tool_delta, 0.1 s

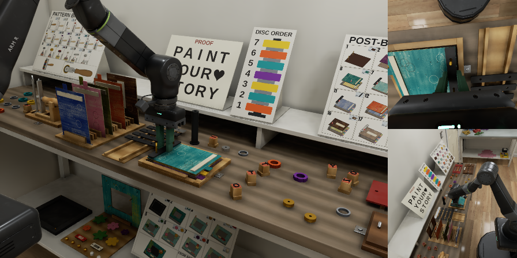R -74 423 925, 0 100 0, -83 0 56, 21. Base. Camera 462, 1 37 93, 100 -2 0

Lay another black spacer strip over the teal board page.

R500500502500500500515 B500500500
